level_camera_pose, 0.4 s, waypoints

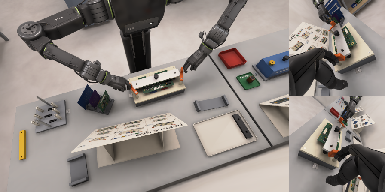R -162 660 395, 0 100 0, 100 0 5, 50, tips 13 8 105, 20 70 105, 6 71 105, -9 34 55, -18 33 50. L 208 661 510, 0 100 -1, 85 0 53, 50, tips 12 -8 105, 19 -70 105, 6 -71 105, -8 -34 55, -18 -33 50. Base. Camera 794, -6 89 46, 100 7 0
R460665349500600500600500505050t500500500i500500500m500500500r500500500l500500500 L552665377500600499585500553050t500500500i500500500m500500500r500500500l500500500 B500500500

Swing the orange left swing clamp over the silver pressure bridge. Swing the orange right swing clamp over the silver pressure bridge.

R463665353500600500600500505050t500501500 L547665379500600500584500554050t501499500i501500500
